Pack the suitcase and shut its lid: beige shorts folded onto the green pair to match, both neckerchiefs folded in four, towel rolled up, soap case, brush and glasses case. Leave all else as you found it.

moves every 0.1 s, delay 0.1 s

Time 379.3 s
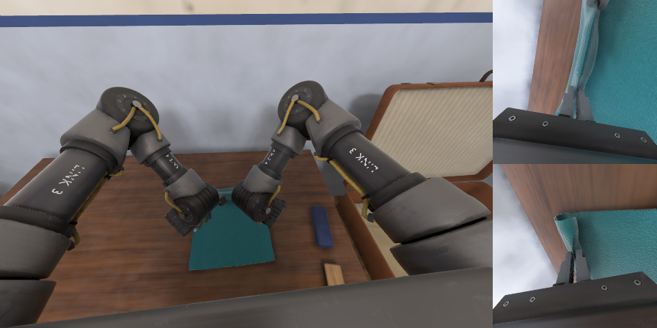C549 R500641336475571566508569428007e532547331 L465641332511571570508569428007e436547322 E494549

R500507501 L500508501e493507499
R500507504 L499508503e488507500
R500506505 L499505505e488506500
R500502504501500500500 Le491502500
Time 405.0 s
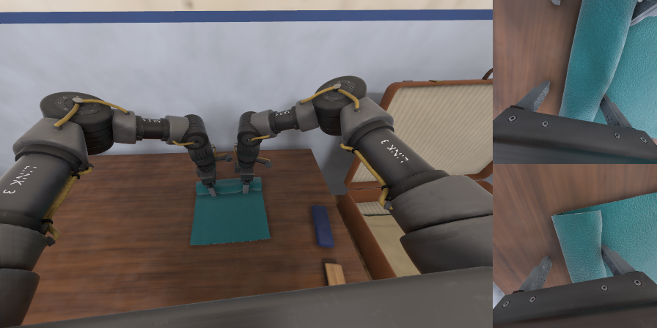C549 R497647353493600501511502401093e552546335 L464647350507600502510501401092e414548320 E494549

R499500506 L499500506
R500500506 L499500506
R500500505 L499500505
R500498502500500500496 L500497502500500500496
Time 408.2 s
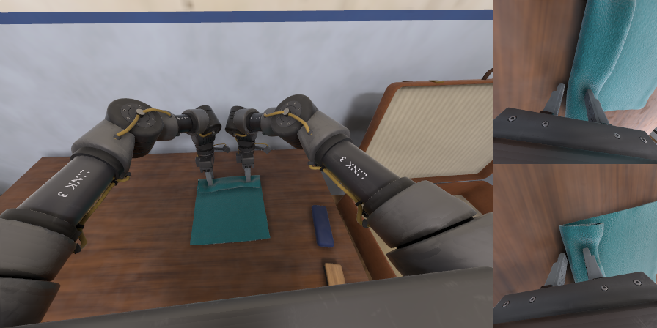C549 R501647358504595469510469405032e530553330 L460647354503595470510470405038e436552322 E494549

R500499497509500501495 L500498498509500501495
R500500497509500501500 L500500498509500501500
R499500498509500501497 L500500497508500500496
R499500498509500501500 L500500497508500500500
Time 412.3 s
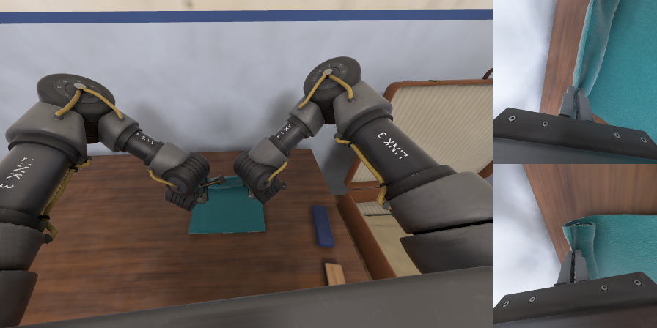C549 R501630348482572567508569428004e544537333 L461630343503572570507569428006e419540320 E494549

R500502498e496499499 L500501498
R501504495500501501500e488497497 L500503496500501499500
R501505492e484497496 L501506494500502499500
R501506490e481499495 L500507493500503499500
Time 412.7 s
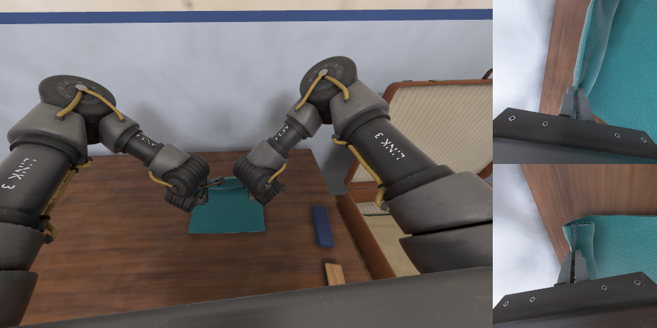C549 R502631346482572567507569428004e542537333 L461631342504572570507569428006e418541320 E494549

R501507488500502500500e478502494 L500507491
R502507488 L500506491500502500500
R502506487499502500500 L502505490500502500500
R502505487 L502505490500502500500
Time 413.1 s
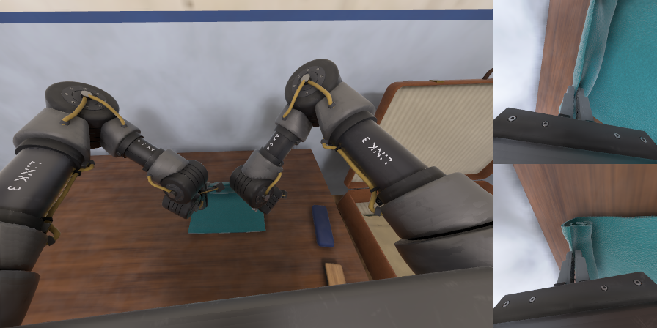C549 R502633342483572568505569428004e535537331 L461634339507572569505569428006e418544321 E494549

R501505487499502500500e479502492 L501505489499502500500e510500503
R501505488e477501490 L501506489e516497502
R500506488e475500489 L501506489499501500500e520496503
R501508488499501500500e477503489 L502508489e522500502
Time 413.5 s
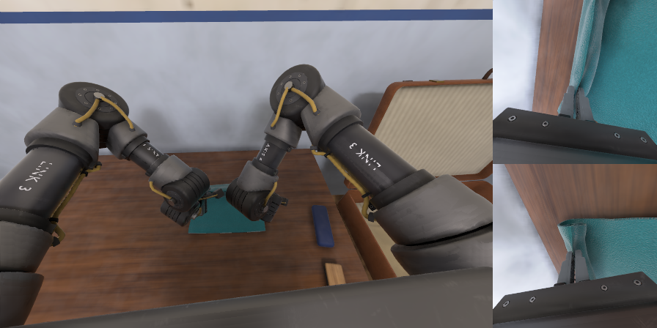C549 R503636337484573567504568427004e527539328 L462636335509573568504568427006e422544321 E494549

R502510488e480506491 L501509489499501500500e518504503
R501510489499501500500 L501510490
R501509492 L500509493
R500507497 L500508498
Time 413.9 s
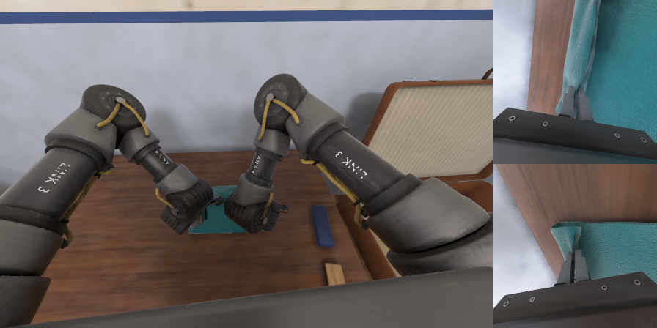C549 R503640332485573566503567426004e519541324 L462640330510573567503567426006e430546322 E494549

R500505505 L500506504
R499504510501500500500 L499504509
R499503512501499500500 L499503511501499500500
R499501511e518505509 L498502510e479507498
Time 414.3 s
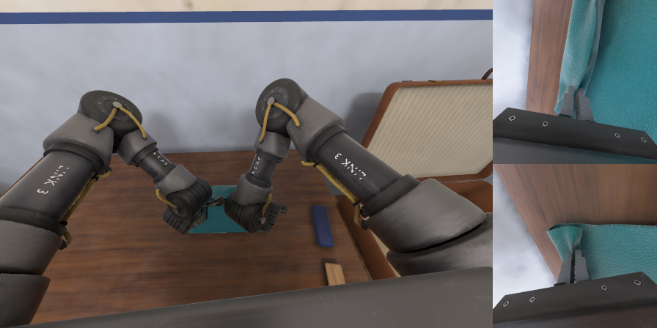C549 R503642334485573567503568426004e520543325 L462642332509573568503568427006e426548322 E494549

R499500507 L499501506e482507499
R500500503
hold
hold
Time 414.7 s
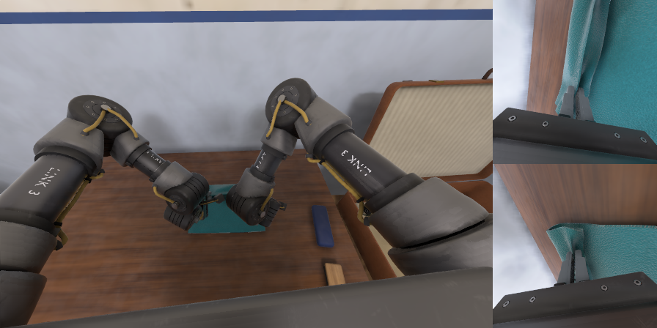C549 R503642337484573567504568427004e525544328 L461642335509573568504568427006e420550321 E494549

hold
hold
R500497501502500500500 L500498501501500501500
R500493502503500500500 L500494502502500501500
R500489503505500500500 L500489503504500501500e525490502
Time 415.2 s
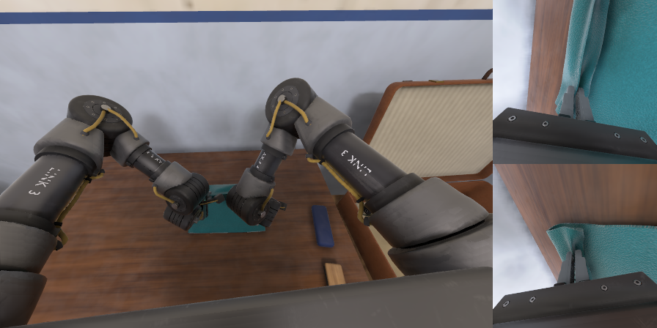C549 R503642337484572567504568427004e525544327 L461642335509572569504569427006e421550321 E494549

R500486505506500500500 L500486504506500500500e536486502
R499484505506500501500e480490489 L500484505506500500500e542483502
R499484506506500501500e479486487 L500484506506499500500e542485499
R499484507506500500500e481486488 L500484507506499501500e543485496
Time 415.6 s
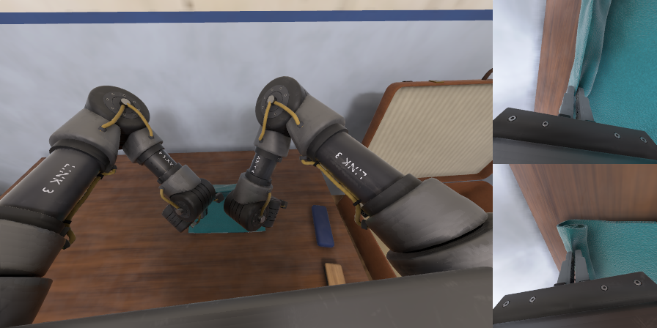C549 R503636338484568572504573432004e519541324 L461637336509568573504573432006e433545322 E494549

R499485508505500500500e486487490 L499485508505500501500e542483495
R500488507504500500500e493490494 L499488508504500501500e532484495
R500491507503500500500e497493497 L500491506503499500500e521489496
Re499497499 L500495504502499500500e511496498
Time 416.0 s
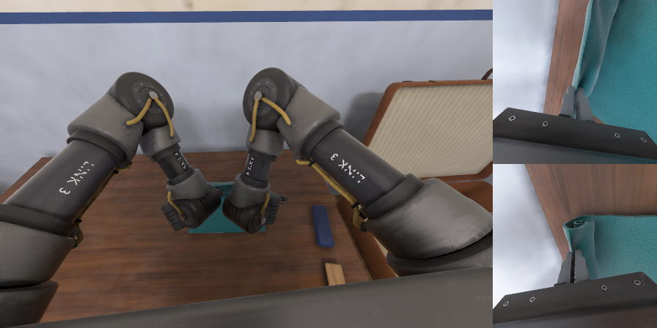C549 R502631341483563576504577437004e513536321 L461631339508563578503578437006e448538321 E494549

Le506499499
hold
hold
R500499500 L500500500
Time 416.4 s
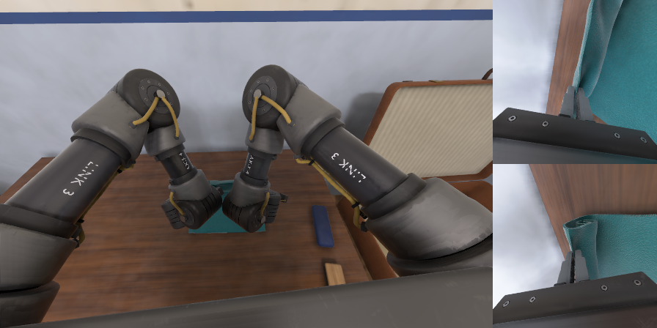C549 R502630342483562577504578438004e513535320 L461630339508561579504579438006e451537320 E494549

hold
hold
hold
hold
R501501502498500500500 L497503502497499501500
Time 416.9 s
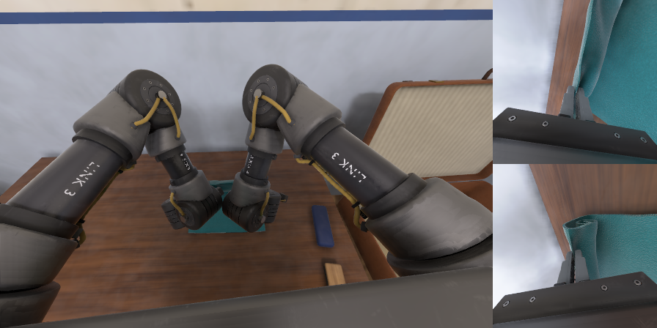C549 R502629342483562577504578438004e513535320 L461630339507561579504579438006e451537320 E494549

R500502505494501499500 L498503506493499501500
R499503510490502498500 L498502512489499500500
R497503513486501498500e569490527 L500501515486500499500e408498494
R498503514484501499500e575498526 L501501515484501499500e425505490
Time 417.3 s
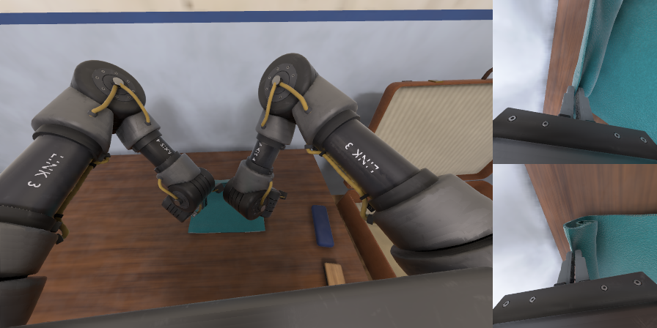C549 R502630344486568572504573432004e523532325 L460631342505568573504573432006e430535321 E494549

R499504514483501499500e565501518 L501502514483501500500e447503490
R499505514483501499500 L500504514483500500500
R498505513483501498500 L499505513483500501490
R498507512483501497500 L498507513483500501500
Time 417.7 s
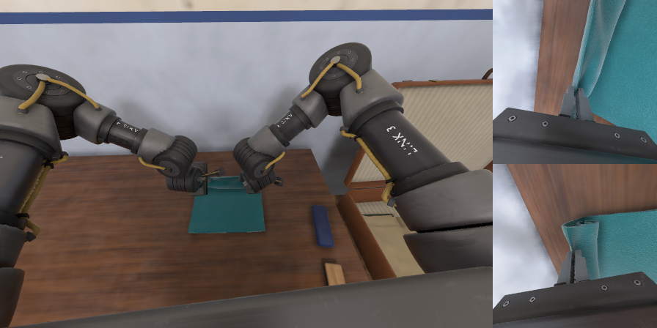C549 R501632350489582556504556418004e547531333 L460632348505583556504556417006e408535317 E494549

R498509512483501497500 L499509512483500501500
R499511511482502497500 L499511512483499502500
R499511510483502497500 L500512510483499502500
R500513508483501497500 L500512508483500503500
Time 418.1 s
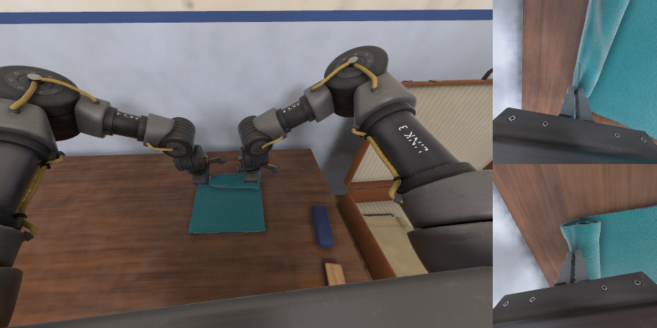C549 R501636355494594535505535406004e554533334 L460636353503594535504535406005e408536317 E494549

R500514505484501497500 L499513507484500503500
R500512503487501497500 L499512505486500502500
R500509502490501498510 L499509502489500501510
R500505501493501499500 L500504501493500501509
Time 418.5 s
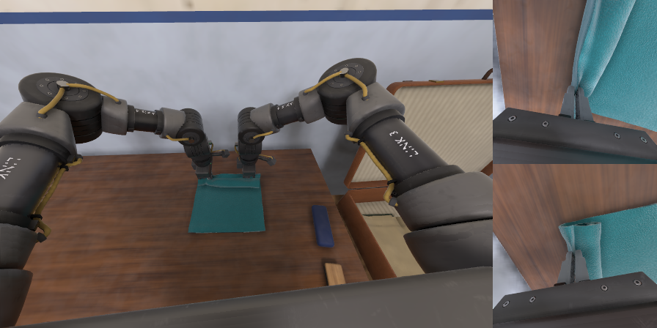C549 R501641357499599514504514401004e551538335 L459641356500599514503514401005e415540319 E494549

R499501501496500499521 L500502500496500501520
R500499500497500500500 L500500500497500500500
R500498500497500500507 L499499500497500500518
R500498500497500500500 L500498500497500500500
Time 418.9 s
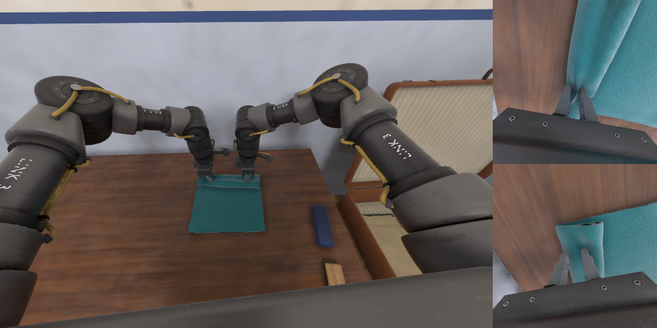C549 R500642357500600506504506400025e549540335 L459642356500600506503506400024e418541320 E494549

R500497500497500500508 L500498500497500500508
R501497499497500500500 L500497500497500500500
R500495499497500500503 L500495499497500500503
R500492498497500500500 L501492497497500500500e505492500
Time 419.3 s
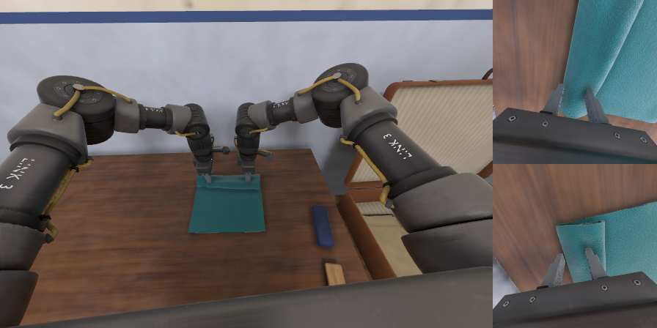C549 R501641357500600501504502400040e549540335 L459641356500600501503501400040e419541320 E494549

R500489498496499500504 L500489496496499500504
R500488497496499500500 L500487495496499500500
R500488497496499499503e497489498 L501487495496499500503
R500488497496499499500 L500488495496499500500
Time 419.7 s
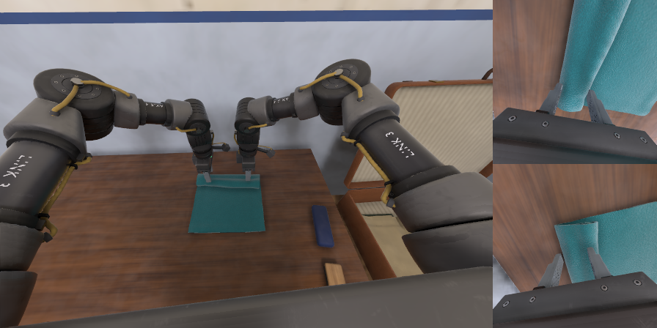C549 R501637357500600496505496400047e549538334 L459638355500600496504496400047e420538320 E494549

R500488497496499500500 L500489495496499500500
R501492498497499500500 L500492497497499500500
hold
hold
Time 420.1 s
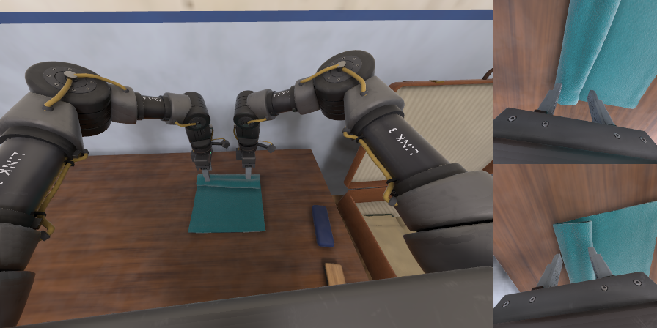C549 R501633355500600491506491401050e549534334 L460633353500600491506491401050e421535320 E494549

hold
hold
R500503496502501500510 L500503499502501500510
R500507493504503500529 L500506499504503500529
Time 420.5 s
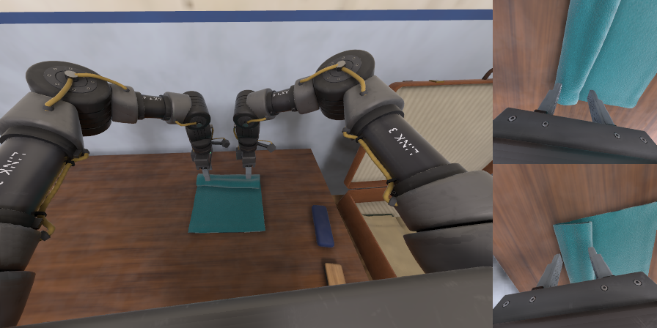C549 R501633355501600491506491401050e548534334 L460633353500600491506491401050e421535320 E494549

R500511492507505500500 L500511499507504500500
R500513493508505501526 L501514500508505500532
R500516496506504500500 L500516501506504500500
R500517500503503500510 L500516503503503500514
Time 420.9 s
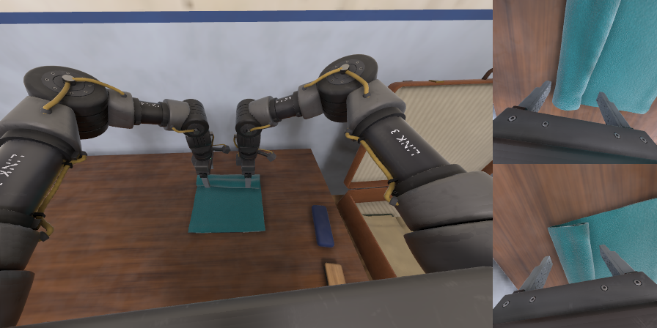C549 R501638352500600500500500400090e551536334 L460638353500600500500500400090e418537320 E494549

R500518503 L499518505
R500518505500501500506 L500518507500501500505
R499515506 L500515507
R499511506 L500511506
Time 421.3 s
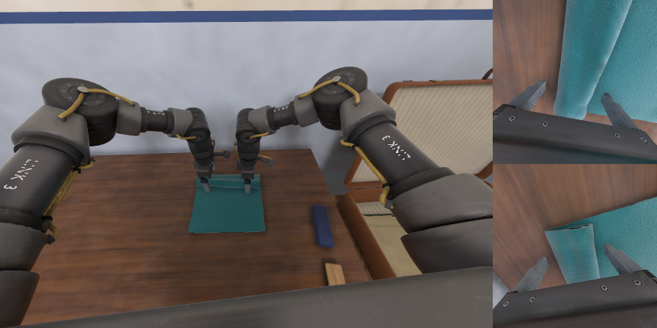C549 R501645354500600502498502400106e550542335 L460645355500600501497501400106e419542321 E494549

R500505505 L499506504
R500502503500499500493 L499502502500500500493
R500500504 L500500502500499500500
R500500506500498500489 L500499503500498500489
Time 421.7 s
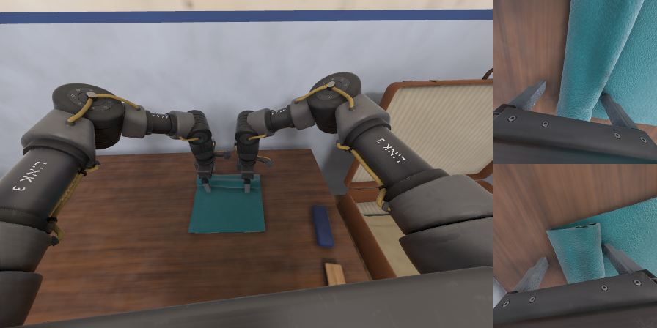C549 R501647356500600502498502400106e549544335 L459647357500600501497501400102e421544321 E494549

R500500507 L500500504500498500500
R499500507500498500496 L499500504500498500496
R499500506500498500500 L499500504500498500500
R499499506500498500496 L499499504501498500496
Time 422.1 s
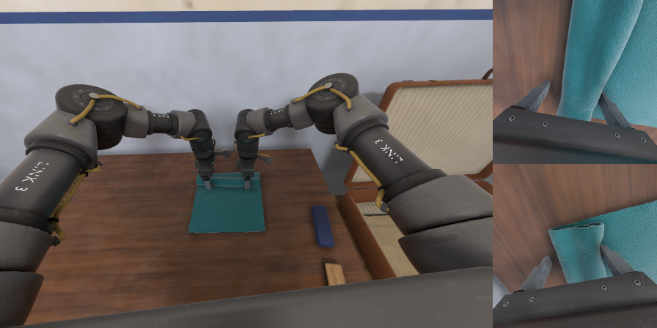C549 R500647358500600501501501400091e548545335 L459647358500600501501501400091e421545321 E494549

R499499506500498500500 L500500504501498500500
R499500506500498500500 L500500503500498500500
R500500506 L500500503
R500500504500499500496 L500499502500499500496
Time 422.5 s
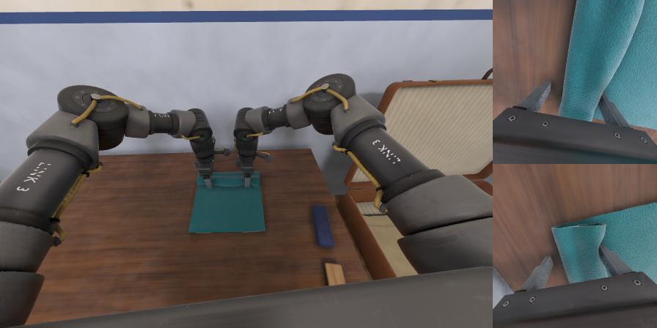C549 R500647361500600501503501400087e546545334 L459647360500600501503502400087e422545321 E494549

R500496501 L500496500
R500493498 L500493497499500500500
R501488496499500500500e503488500 L500488496498500500500
R501485496497500500489 L501485496498500500489
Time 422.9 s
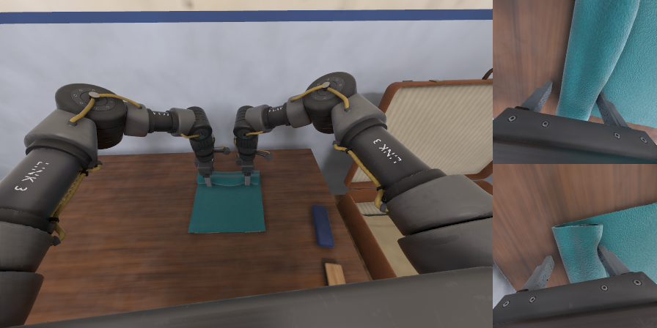C549 R500645361500600501504501400083e546544334 L459645359500600501504501400083e422545321 E494549

R501482497496500500500 L501482498497500500500
R500482499496500500483 L500482498496500500483e503485499
R500485501495500500500 L499485501494500500500
R500488503493500500488 L500489503493500500488
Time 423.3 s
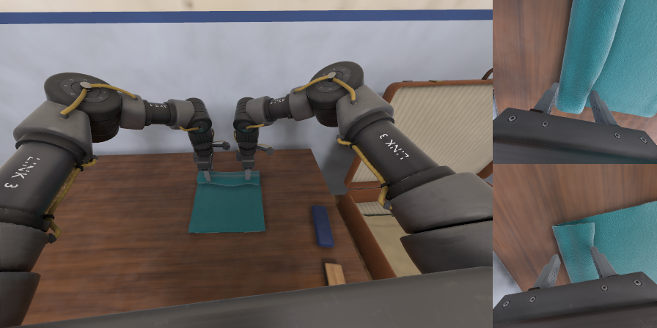C549 R500638360500600496504496400055e547539334 L459638358500600496504496400055e422540321 E494549

R500494506492500499500 L499494506492500500500
R499499507493500499500 L499499507493500500500
R498501504 L500501505
hold
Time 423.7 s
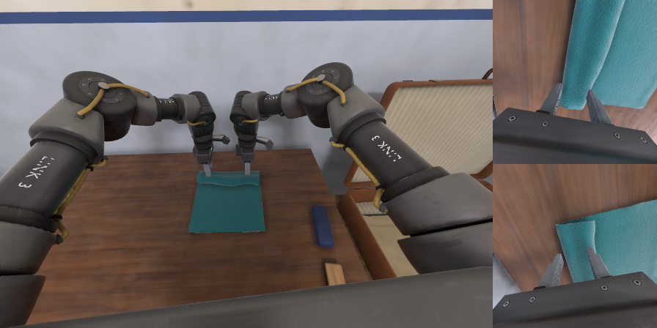C549 R500636362501599486504486401046e542539333 L459636361500599486504486401046e429539321 E494549

hold
hold
hold
R498501505503500501494 L501501504503500500494
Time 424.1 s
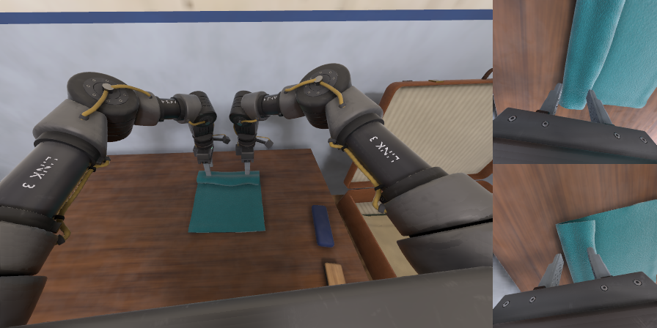C549 R500636363501599486504486401046e541540333 L459636361500599486504486401046e430540322 E494549

R496502509506500501483 L503502508506500500483
R494504511509500500500 L504504511509500500500
R494506510510500500487 L504506511510500500497
R496510507508500500500 L501510508508500500500
